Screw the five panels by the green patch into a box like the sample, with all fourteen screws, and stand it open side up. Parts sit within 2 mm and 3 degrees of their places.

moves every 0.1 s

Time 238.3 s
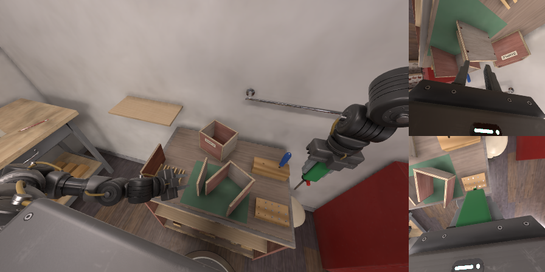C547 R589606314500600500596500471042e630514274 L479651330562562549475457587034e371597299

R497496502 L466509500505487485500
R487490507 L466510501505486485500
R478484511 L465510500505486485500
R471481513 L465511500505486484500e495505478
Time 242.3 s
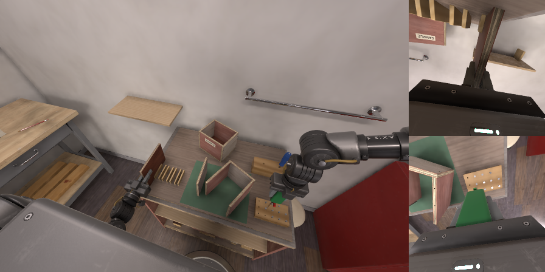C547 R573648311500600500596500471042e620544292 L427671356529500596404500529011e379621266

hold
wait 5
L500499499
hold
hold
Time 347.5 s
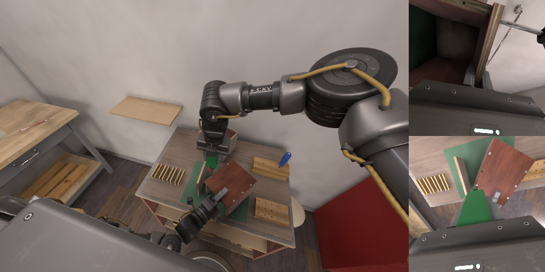C547 R508622337500600501596500473042e558529310 L525657323573500568500400500011e415638276

hold
hold
hold
hold
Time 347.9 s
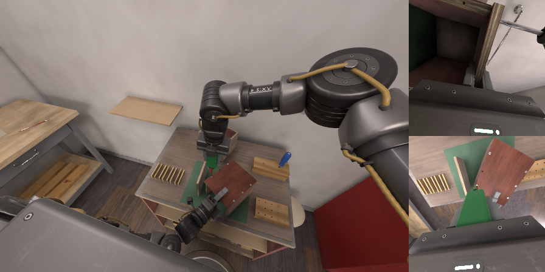C547 R508622337500600501596500473042e558529310 L525657323573500568500400500011e415638276

hold
hold
R501507501 L501501502
R501503501
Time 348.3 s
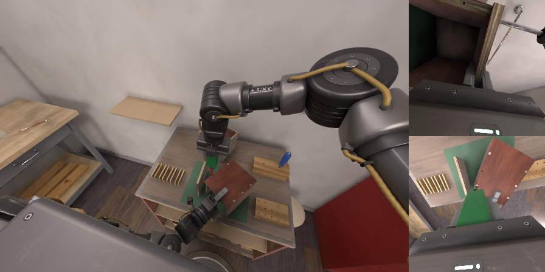C547 R508622337500600501596500472042e558529309 L525657322573500568500400500011e415638275

R504494499 L501501501
R509485496
R522482489e523481496
R534485484
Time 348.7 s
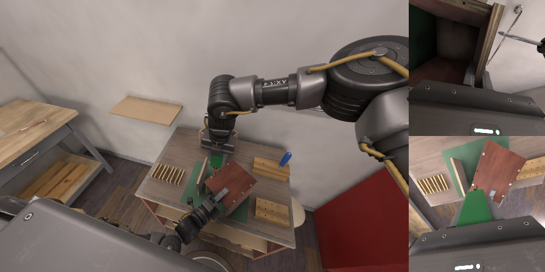C547 R514617333500600501596501471042e563525308 L525657322573500568500400500011e415638274

R546492479
R553496477
R556500475
R555501474
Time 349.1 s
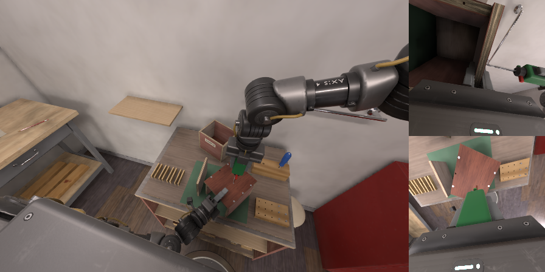C547 R535616324499600501596501471042e584521305 L525657322573500568500400500011e415638274

R554504474e552498483
R554506475e550499480
R554510475e549503478
R553514476e548508477
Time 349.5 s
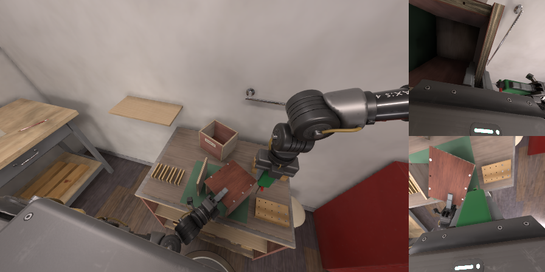C547 R556619314499600501596501471042e606521297 L525657322573500568500400500011e415638275

R551519476e546513476
R550524477e542519476
R546531479e538523477
R541536481
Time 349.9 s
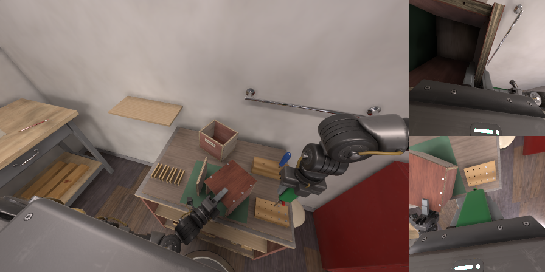C547 R576631305499600501596501471042e623529287 L524657322573500568500400500011e415638275

R534542484
R527543488
R518536492
R510525496
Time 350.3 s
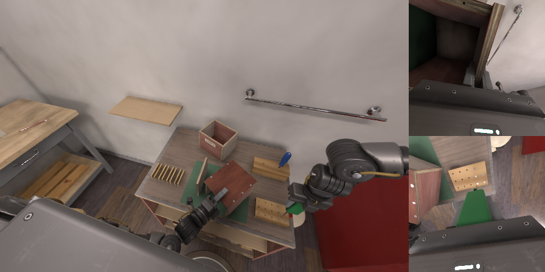C547 R585646300499600501596501471042e632542281 L524657322573500568500400500011e414638275

R503513499
hold
hold
R500499500
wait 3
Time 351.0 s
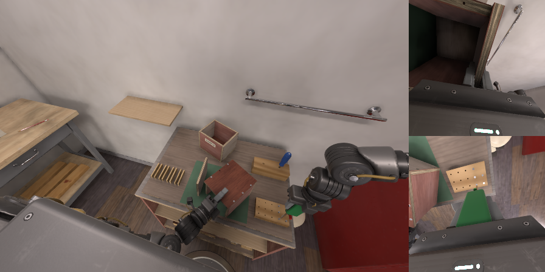C547 R586649300500600501596501471042e633545281 L525657322573500568500400500011e415638275

hold
R501500501
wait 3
R499501500
R499503500
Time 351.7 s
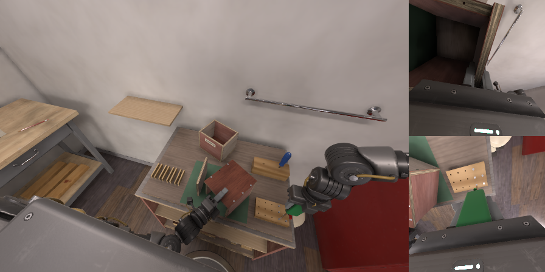C547 R586649300500600501596501471042e633545281 L525657322573500568500400500011e415638275

R499506500
R500508500
R500508500
R500506501
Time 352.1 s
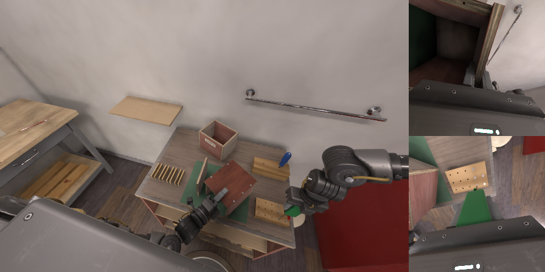C547 R586652300500600501596501471042e633547281 L525657322573500568500400500011e415638275

R500506500
hold
R501504500
R501499500
